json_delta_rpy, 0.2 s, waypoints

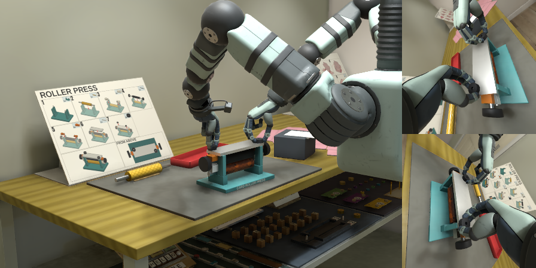R 462 -67 127, 0 0 -100, 79 62 0, 17, tips 13 25 104, 20 53 105, 5 55 105, -8 34 50. L 518 78 126, -1 0 -100, -44 90 1, 17, tips 11 -25 103, 20 -56 105, 5 -55 104, -8 -34 51. Base. Camera -460 1219 493, 65 -73 -22, -75 -66 -2

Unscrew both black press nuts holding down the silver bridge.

{"right": {"position": {"x": 1.0, "y": -1.2, "z": 0.5}, "rotation": {"roll": 0.3, "pitch": -0.1, "yaw": 27.9}, "grip": 0.03, "thumb": {"thumb_x": 0.1, "thumb_y": 11.6, "thumb_z": -3.5}, "index": {"index_x": -1.0, "index_y": -4.4, "index_z": -1.5}, "middle": {"middle_x": -0.1, "middle_y": -7.0, "middle_z": -2.7}, "ring": {"ring_x": 0.0, "ring_y": 0.5, "ring_z": -1.4}}, "left": {"position": {"x": -1.3, "y": -1.5, "z": 0.3}, "rotation": {"roll": 0.3, "pitch": -0.5, "yaw": 27.8}, "grip": 0.04, "thumb": {"thumb_x": 3.5, "thumb_y": -14.0, "thumb_z": -4.2}, "index": {"index_x": -0.8, "index_y": 6.5, "index_z": -1.8}, "middle": {"middle_x": -0.1, "middle_y": 7.1, "middle_z": -2.7}, "ring": {"ring_x": 0.0, "ring_y": 0.0, "ring_z": -1.6}}}
